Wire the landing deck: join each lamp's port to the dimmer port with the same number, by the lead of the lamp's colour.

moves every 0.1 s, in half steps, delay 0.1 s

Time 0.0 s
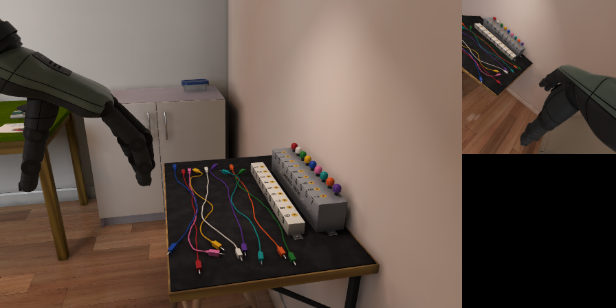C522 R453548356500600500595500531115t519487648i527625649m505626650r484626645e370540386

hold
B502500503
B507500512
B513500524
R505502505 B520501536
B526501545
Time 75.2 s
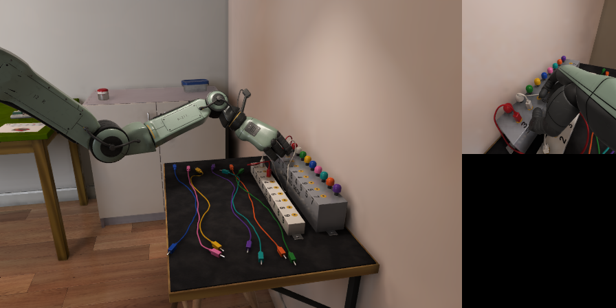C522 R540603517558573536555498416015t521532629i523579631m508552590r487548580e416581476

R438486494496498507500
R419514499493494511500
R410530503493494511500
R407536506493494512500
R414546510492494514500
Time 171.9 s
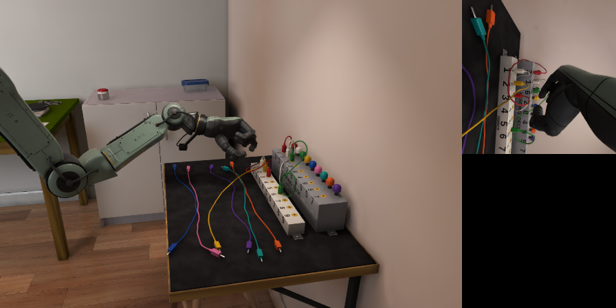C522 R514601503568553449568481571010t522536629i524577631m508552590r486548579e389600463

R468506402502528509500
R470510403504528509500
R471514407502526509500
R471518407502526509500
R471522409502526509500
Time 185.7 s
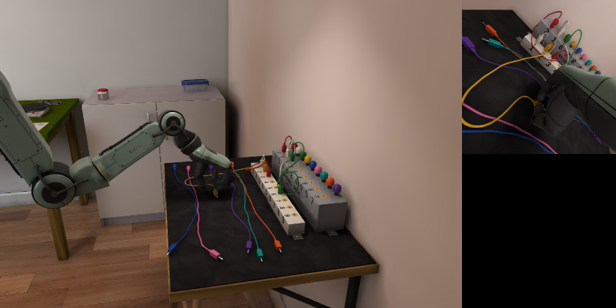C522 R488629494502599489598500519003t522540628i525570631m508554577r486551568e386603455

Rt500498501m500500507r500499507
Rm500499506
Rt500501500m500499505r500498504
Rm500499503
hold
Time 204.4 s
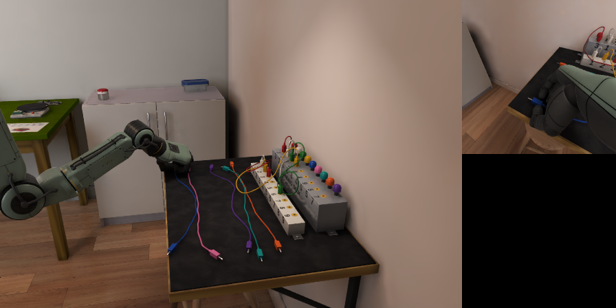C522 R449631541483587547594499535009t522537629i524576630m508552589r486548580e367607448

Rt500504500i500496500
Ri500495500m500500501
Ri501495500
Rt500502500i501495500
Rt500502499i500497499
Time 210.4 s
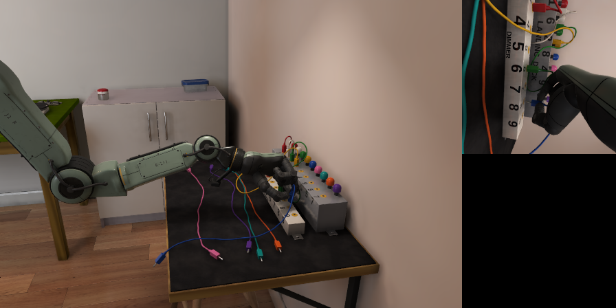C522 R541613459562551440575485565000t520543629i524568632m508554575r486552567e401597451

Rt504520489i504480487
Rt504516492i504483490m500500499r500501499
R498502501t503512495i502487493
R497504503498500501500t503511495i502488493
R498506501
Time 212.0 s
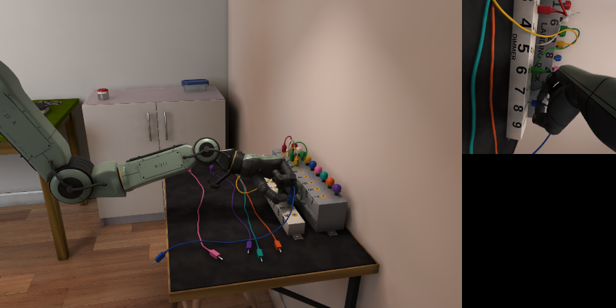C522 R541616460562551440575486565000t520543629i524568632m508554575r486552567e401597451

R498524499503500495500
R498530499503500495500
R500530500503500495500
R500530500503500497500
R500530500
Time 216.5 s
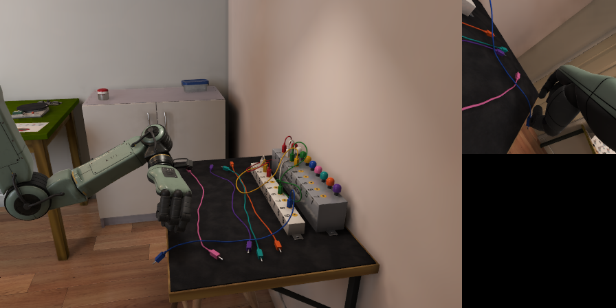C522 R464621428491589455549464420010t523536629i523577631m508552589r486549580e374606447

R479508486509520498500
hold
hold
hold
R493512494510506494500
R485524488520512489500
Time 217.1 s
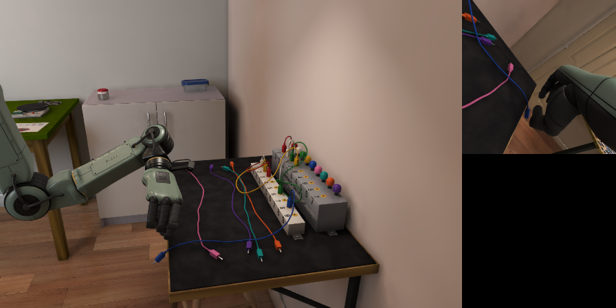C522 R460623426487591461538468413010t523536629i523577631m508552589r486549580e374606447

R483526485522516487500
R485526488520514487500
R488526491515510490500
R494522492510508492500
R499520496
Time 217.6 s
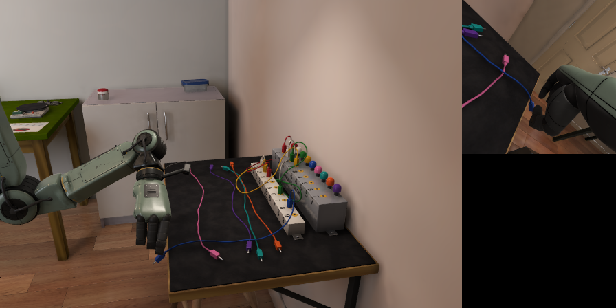C522 R456630423494598479524481405010t523536629i523577631m508552589r486549580e369607443

R504520501
R506518502500500500500
R504516501
R502510501
R500504500
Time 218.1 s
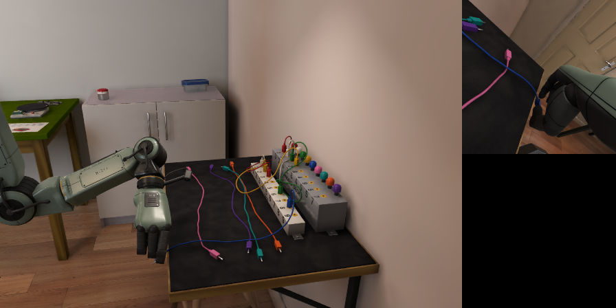C522 R457636423496598481522483404010t523536629i523577631m508552589r486549580e368607443

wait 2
Rt500503500i501497500
Rt500504500i501495500
hold
Rt500503500i500495500
Ri500495500
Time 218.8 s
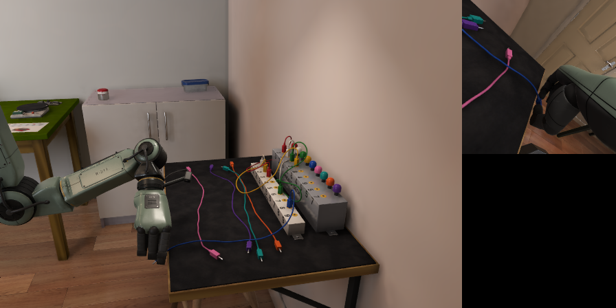C522 R457636423496598481522483404004t523539629i524572631m508552589r486549580e368607443

Ri500495500
Rt500499499i500500499
Rt500507496i501493496m500500498r500500498
Rt502515492i503487492m500500496r500500496
Rt503520489i504482489
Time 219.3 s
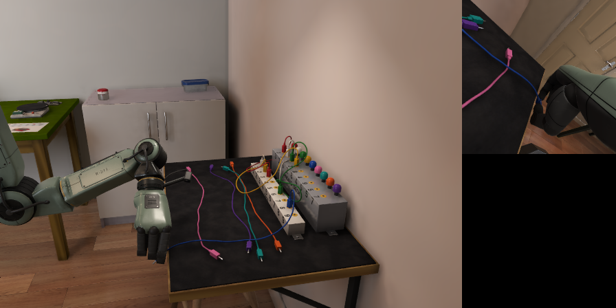C522 R457636423496598481522483404001t522541628i525568630m508552589r486549580e368607443

Rm500500496r500500496
Rt503521489i503481489m500500496r500500497
Rm500500496r500500497
Rm500500496r500501497
Rm500500496r500501497
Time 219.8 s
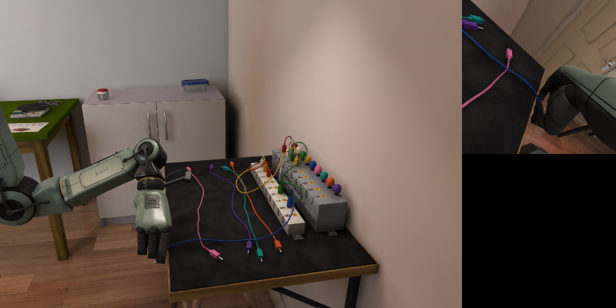C522 R457636423496598481522483404000t522542629i525567630m508552582r486549573e368607443

R500490500
R500474500m500501497r500501497
R502462501500496500500
R504458501500490500500
R508458502500484500500t504521488m500501499r500501498
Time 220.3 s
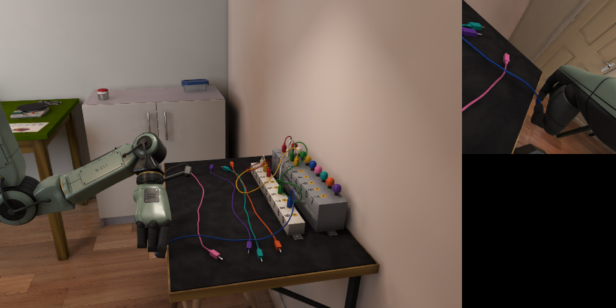C522 R457631423496598481523483404000t522542629i525567631m508553577r486551569e369607443

R512460501500476500500
R510470501500478500500
R504486501
hold
hold
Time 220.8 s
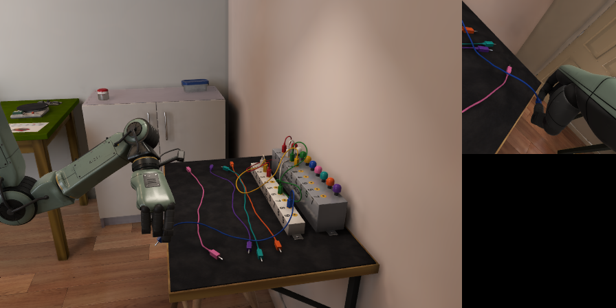C522 R459622423499598481538483409000t522542629i525567630m508554576r486552567e369607443

hold
R531480523506496493500
R564458546512494487500
R576448556513494483500
R576450556513494483500
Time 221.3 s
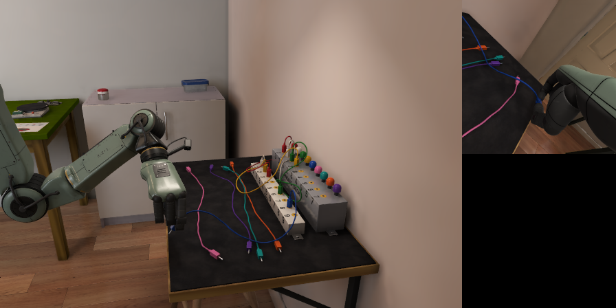C522 R469616430506599487539485409000t522542629i525567631m508554576r486552567e375606445

R572450555513494483500
R573450553515494483500
R575452553515494483500
R574454555513494483500
R572458557513492481500
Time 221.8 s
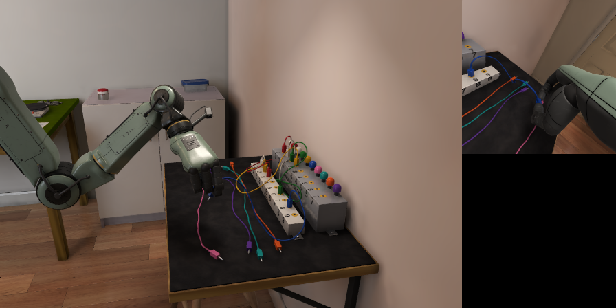C522 R491603446522598500542490410000t522542629i525567631m508554576r486552567e392601451

R571462558515492481500
R573470561515494483500
R572476563513494483500
R571482567513494481500
R571486569515494481500
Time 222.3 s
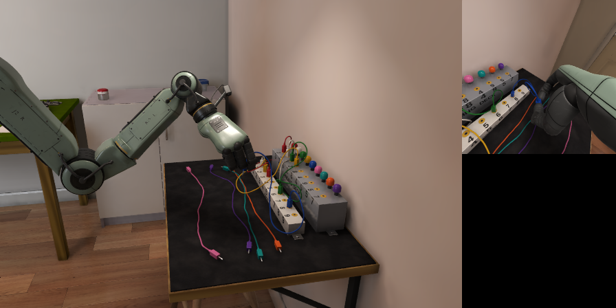C522 R512594464537592514547494412000t522542629i525567631m508554576r486552567e405594457

R570490571515494483500
R570496573513494483500
R570500573513492481500
R569500568513492481500
R570502554512494485500
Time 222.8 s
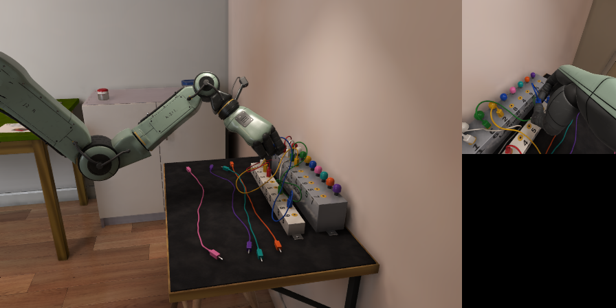C522 R532592485549582528552498414000t522542629i525567631m508554576r486552567e414587463

R573508538509496488500
R571514519509498490500
R565520503506498491500
R545530495503498495500
R522540496
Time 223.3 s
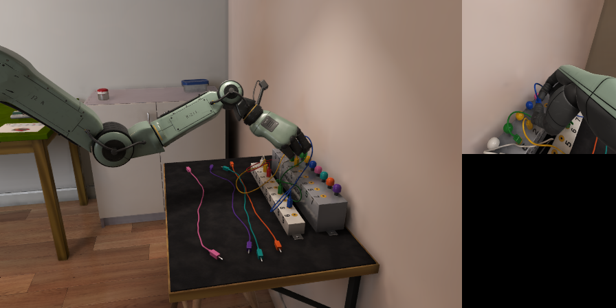C522 R552595492555575536554500416000t522542629i525567631m508554576r486552567e424578466

R507546498501500498500
R501546498
R499528498
R501508498t505521488
hold
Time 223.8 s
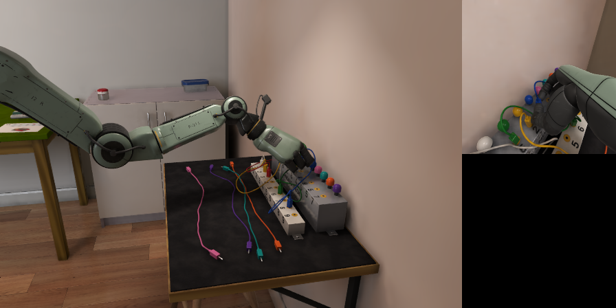C522 R553604492556575536554500416000t522542629i525567631m508554576r486552567e423580465

hold
hold
hold
R500502500498500499500
R498506499496500499500
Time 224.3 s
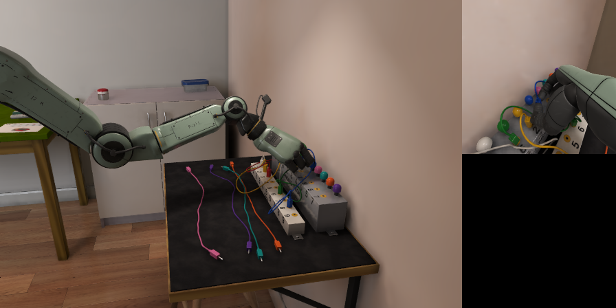C522 R553604492556575536554499416000t523541629i525567630m508554576r486552567e423580465

R498512499
R500514500
R500512500
R500512500
hold
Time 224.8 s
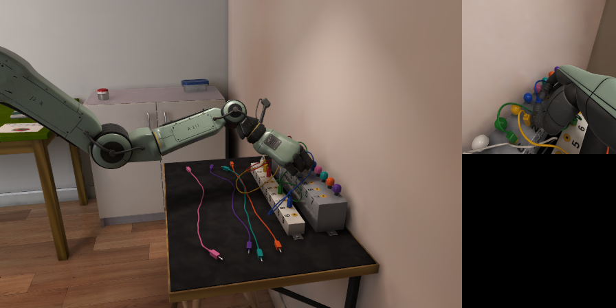C522 R553607492557575534554498416000t524541629i525567630m508554576r486552567e422580466

hold
Rt501523487i504480487
hold
hold
hold
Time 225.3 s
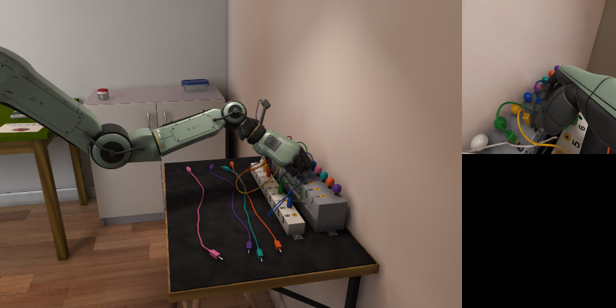C522 R553607492557575534554498416000t523542629i525567631m508554576r486552567e422580466

R500508500
R500514500
R500522500
R500526500
R500530500
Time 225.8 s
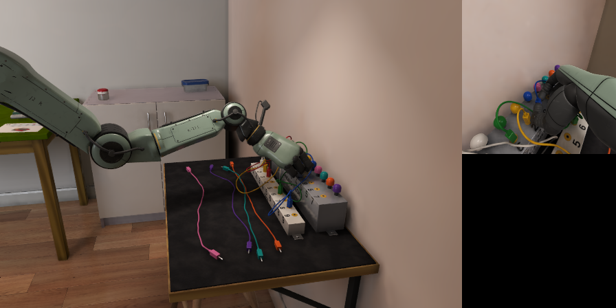C522 R553609492557575535554498416000t523541629i525567630m508554576r486552567e422580465

R500530500
R500536500
R500538500
hold
hold
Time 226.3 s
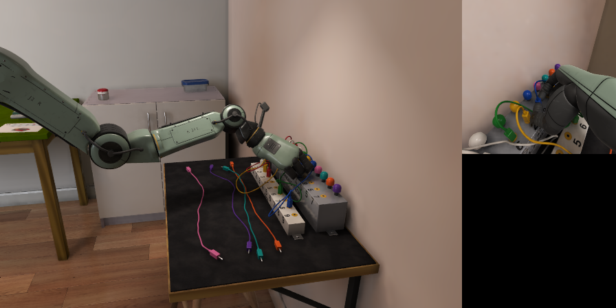C522 R553609492558574535554497416000t524541628i525567630m508554576r486552567e422580465

R501518498t501520489i504482489m500500501r500500501
R501502498t500511495i502492495m500499506r500498505
R500498500t499499499i500505499m500499510r500497508
Rt499495501i499509500m499501509r500499506
R501498498t498493501i498510501m500500507r500499507
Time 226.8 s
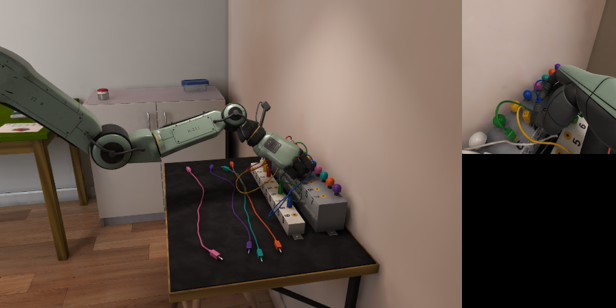C522 R553609492556575534554498416001t523541628i525570630m508553584r486549573e422580466

R499498498t498494501m500499504r500499506
R488494493t499498500i499502500m500499502r500499504
R477486486
R472468482i500499500m500500501
R470454482
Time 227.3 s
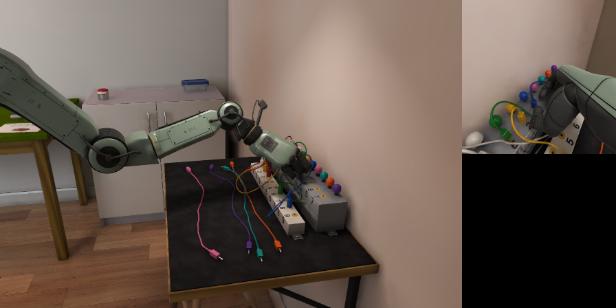C522 R550606490556575534554498416011t522535629i523577630m508553589r486548580e420582464

R465452484499496502500
R459458491498490501500t501501500
R450478501498480501500
R443500512498470501500
R440510517496464501500
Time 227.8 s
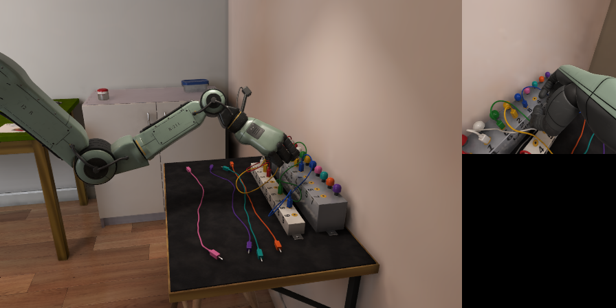C522 R538597488552576539563497423010t522536629i523577631m508552590r486548580e413589461

R439514521496464501500
R438518523496462501500
R437518520495462503500
R437516520495462503500
R438516523495462503500
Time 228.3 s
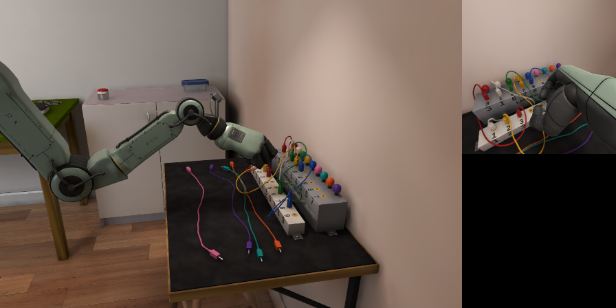C522 R519601494535579551586495449009t523536629i523577631m508552590r486548580e399598454

R438518523497462503500
R440518523498462501500
R442518524496462501500
R441520528495462503500
R442520530497462503500
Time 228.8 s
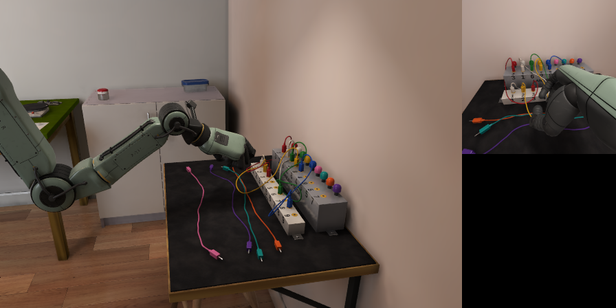C522 R501606501515582556598494483009t523536629i523577631m508552590r486548580e390602450

R446520533497464503500
R447522535495464503500
R448524538495462503500
R452524541495462503500
R453524543497462503500
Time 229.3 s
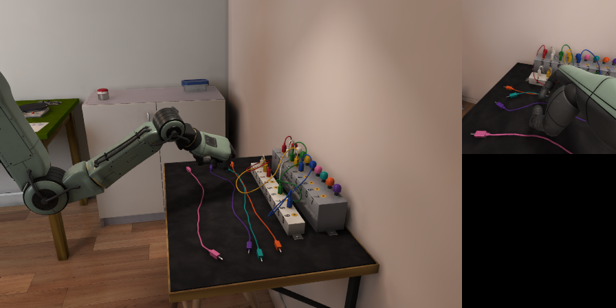C522 R484613512491585552597496522009t523536629i523577631m508552590r486548580e385603449

R453524545497462503500
R453524545495464503500
R452524547496464501500
R455524544498466501500
R475514524498480501500
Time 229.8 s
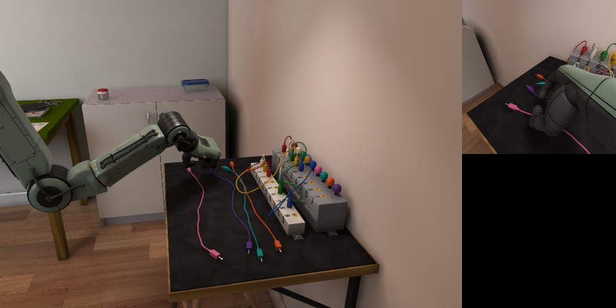C522 R471619523475586544586499552009t523536629i523577631m508552590r486548580e386603451

R492504506
R500500500
hold
R499502504
R489512520
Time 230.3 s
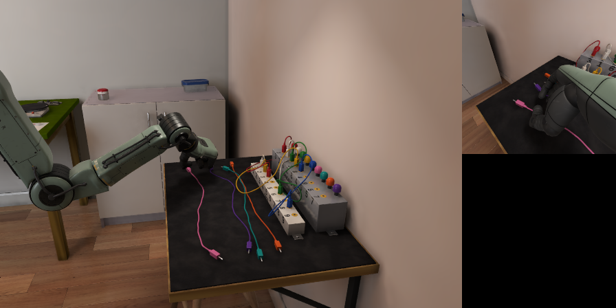C522 R469620525472587541583500556009t523536629i523577631m508552590r486548580e387603452

R478524537
R474530545
R476528541500502500500
R484524527
R495522511
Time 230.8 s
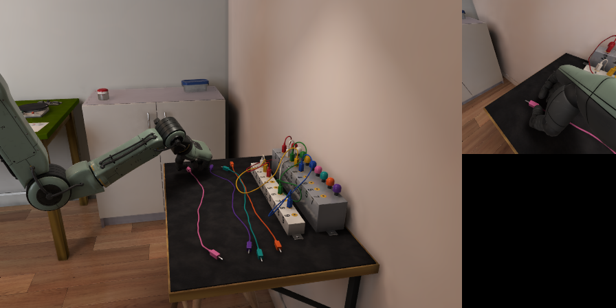C522 R463627535472587541583500556009t523536629i523577631m508552590r486548580e383604453

R499522504
R499520502
R498512501
hold
hold
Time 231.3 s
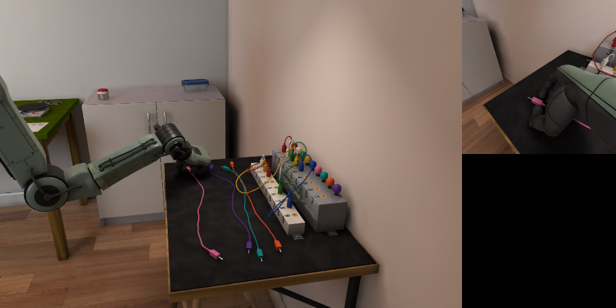C522 R463631536472587542583500556009t523536629i523577631m508552590r486548580e382604453

Rt499499500
R500498500
R501482498
R503466497
R512462480
R520466464
R527470453
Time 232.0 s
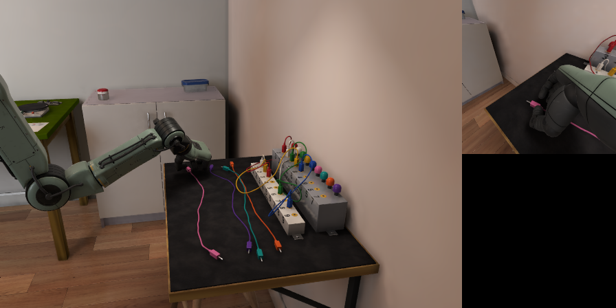C522 R464625533472587542583500556010t522536629i523577631m508552590r486548580e384603453

R528474451
R517484469
hold
hold
hold
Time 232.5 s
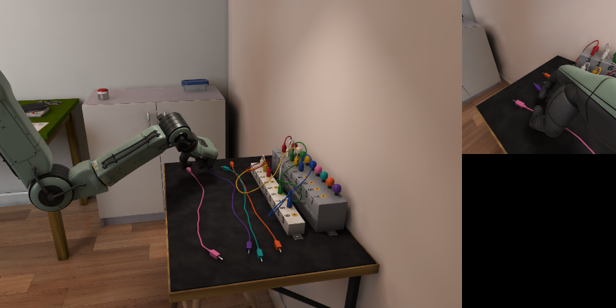C522 R469620525472587542583500556010t522536629i523577631m508552590r486548580e387603452

R490514520
R479526540
R473530547
R475528541
R485524525
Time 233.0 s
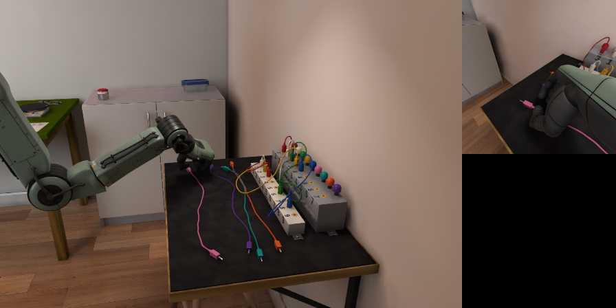C522 R464625533472587541583500556010t522536629i523577631m508552590r486548580e383604453

R495522511
R497520503
R497520503
hold
R500504500
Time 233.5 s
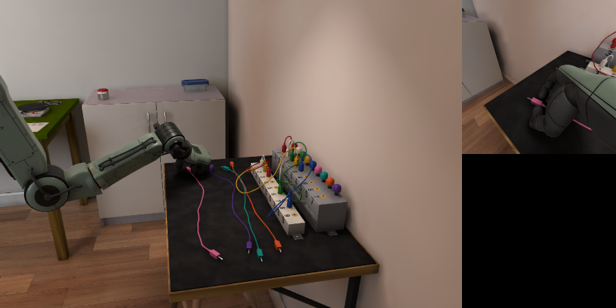C522 R463631536472587541583500556010t522536629i523577631m508552590r486548580e382604453

hold
Rt500501500
R500498500
R500482500
R503466497
R512462480500498500500
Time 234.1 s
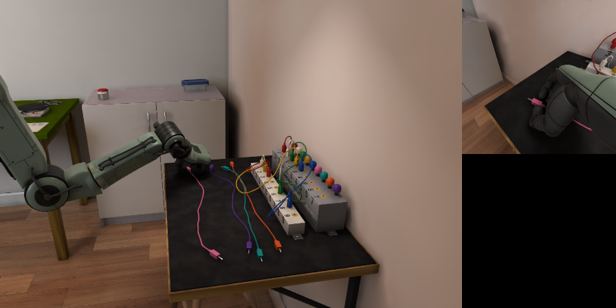C522 R463629536472587542583500556009t522536628i523577631m508552590r486548580e382604453

R520466464
R527470453
R528474451
R517484469
hold
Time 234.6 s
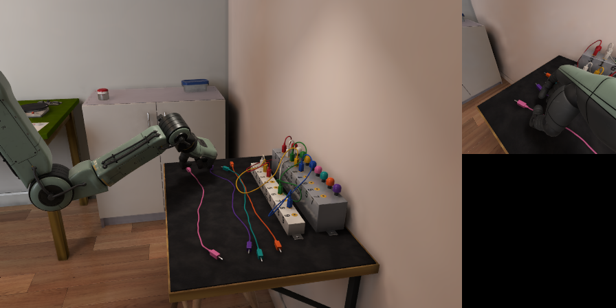C522 R469620525472587542583500556009t522537628i523577631m508552590r486548580e386603452

hold
hold
R490512520
R478524542
R473530547
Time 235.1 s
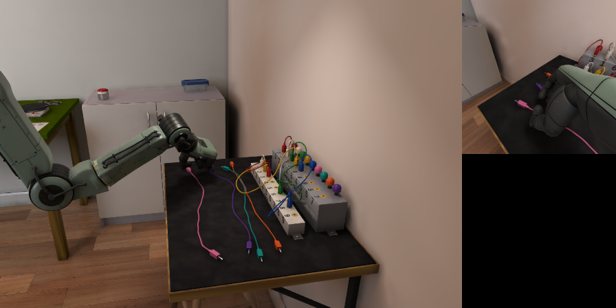C522 R467622528471586541583500556009t522537628i523577631m508552590r486548580e386603452

R475528541
R485526525
R495522509
R497520503
R497520503
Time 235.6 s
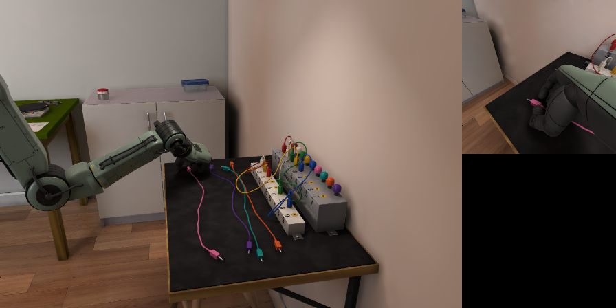C522 R463629535472587541583500556009t522537628i523577631m508552590r486548580e383604454

R499514502
hold
R500500500500502500500t500499500
hold
hold
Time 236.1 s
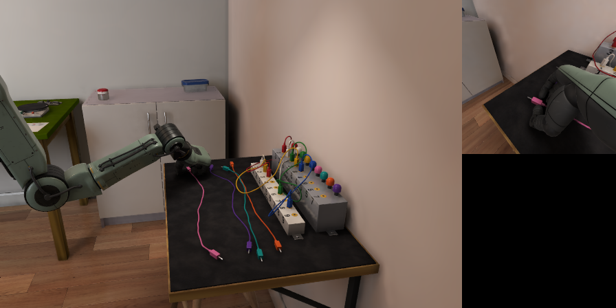C522 R463631536472587541583500556009t522536628i523577631m508552590r486548580e382604453

Rt500501501i500498500
Rt500504500i501495500
hold
Rt500503500i501495500
Rt500502500i500495500
Ri500495500
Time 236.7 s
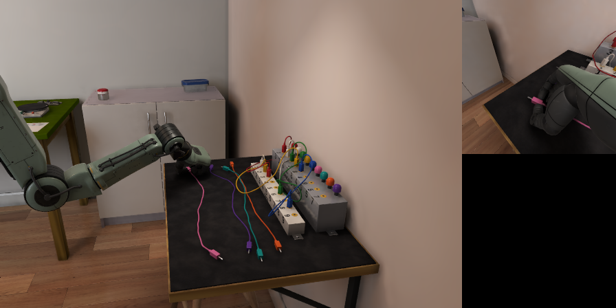C522 R463631536472587542583500556003t523540628i524571631m508553590r486548580e382604453

Rt500499500i500499500
Rt500506497i501493496m500500498r500500499
Rt502514492i503486491m500499496r500500496
Rt503520489i504482488
Rm500500496r500500496
